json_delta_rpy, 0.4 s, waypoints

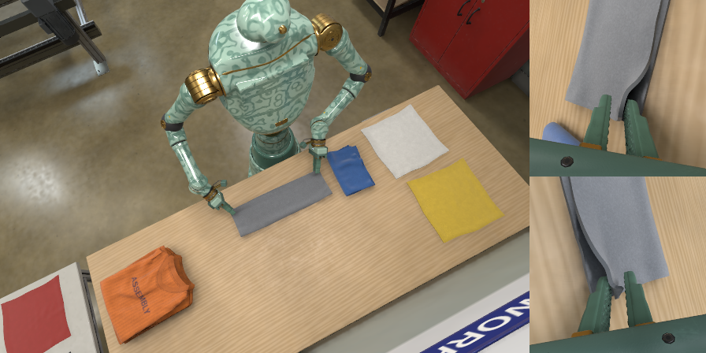R 332 -364 835, 66 37 -66, 71 -1 71, 16. L 332 82 837, 65 -38 -66, -71 1 -71, 16. Base. Camera 769 -264 2189, -36 8 -93, 43 90 -9

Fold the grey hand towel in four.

{"right": {"position": {"x": -10.5, "y": -7.0, "z": 2.3}}, "left": {"position": {"x": -10.2, "y": 6.4, "z": 2.4}, "rotation": {"roll": 0.0, "pitch": -0.1, "yaw": 0.0}}, "base": {"forward": 0.1, "left": 0.2, "turn_left": 0.0}}
